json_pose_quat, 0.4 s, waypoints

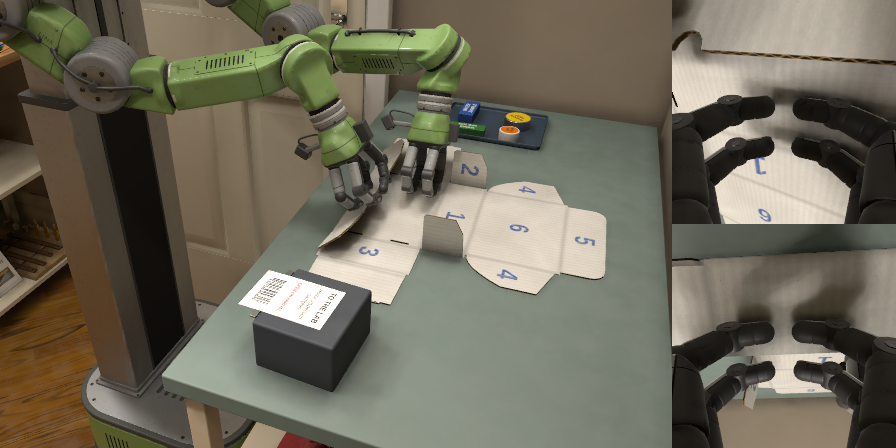R 492 -66 42, 49 1 -87, -1 100 1, 12, tips 18 -14 130, 18 14 129, -18 15 131, -18 -15 131. L 548 34 9, 2 -39 -92, 1 92 -39, 12, tips 18 13 129, 18 -15 131, -18 -15 131, -18 14 131. Base. Camera 775 -932 597, -31 77 -55, 93 38 0
{"right": {"position": [0.492, -0.066, 0.042], "rotation": [0.256, -0.003, 0.967, 0.005], "gripper": 0.012, "thumb": [0.018, -0.014, 0.130], "index": [0.018, 0.014, 0.129], "middle": [-0.018, 0.015, 0.131], "ring": [-0.018, -0.015, 0.131]}, "left": {"position": [0.548, 0.034, 0.009], "rotation": [0.013, 0.001, 0.980, -0.197], "gripper": 0.012, "thumb": [0.018, 0.013, 0.129], "index": [0.018, -0.015, 0.131], "middle": [-0.018, -0.015, 0.131], "ring": [-0.018, 0.014, 0.131]}, "base": [0.000, 0.000, 0.000]}

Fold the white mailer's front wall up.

{"right": {"position": [0.470, -0.074, 0.060], "rotation": [0.235, -0.003, 0.972, 0.003], "gripper": 0.014, "thumb": [0.018, -0.015, 0.131], "index": [0.018, 0.014, 0.131]}, "left": {"position": [0.539, 0.034, -0.012], "rotation": [0.002, -0.002, 0.977, -0.214], "gripper": 0.022, "thumb": [0.018, 0.023, 0.134], "ring": [-0.018, 0.018, 0.134]}}
